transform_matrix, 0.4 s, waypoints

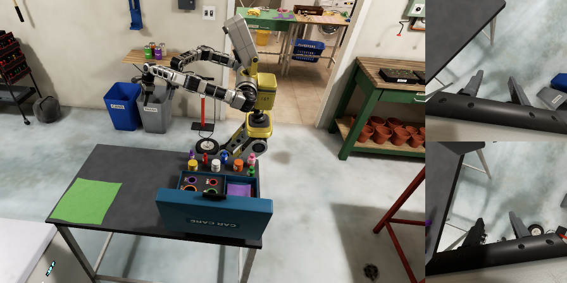R 511 58 212, 26 17 -95, 55 -84 0, 55. L 642 146 212, 26 17 -95, 55 -84 0, 55. Base. Camera 135 1419 1040, 5 -76 -65, -99 -10 4
right matrix: 0.797 0.547 0.258 0.511 0.520 -0.837 0.169 0.058 0.308 -0.001 -0.951 0.212; gripper: 0.055
left matrix: 0.795 0.549 0.259 0.642 0.523 -0.836 0.167 0.146 0.308 0.003 -0.951 0.212; gripper: 0.055
base: 0.000 0.000 0.000

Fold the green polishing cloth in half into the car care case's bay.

right matrix: 0.797 0.547 0.258 0.511 0.520 -0.837 0.169 0.059 0.308 0.000 -0.951 0.212
left matrix: 0.794 0.549 0.259 0.642 0.523 -0.836 0.166 0.146 0.308 0.003 -0.951 0.212
base: 0.124 0.000 -0.005
